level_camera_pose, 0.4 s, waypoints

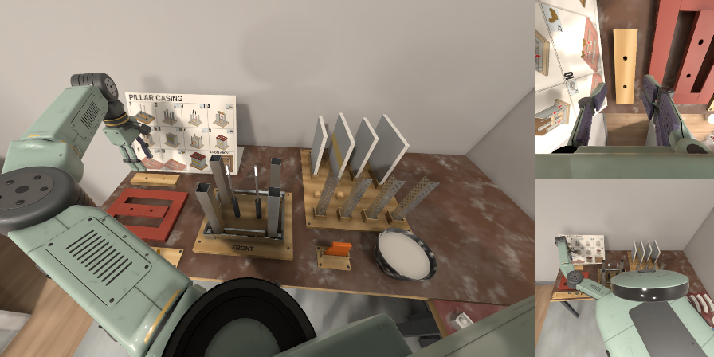R -446 428 492, 0 100 -1, -7 -1 -100, 57. Base. Head -17 47. Camera 529, 0 73 68, 100 0 0
R389607373500600499493499400057 B500500500 E500500

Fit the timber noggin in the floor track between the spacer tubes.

R389629373500600500493500400057
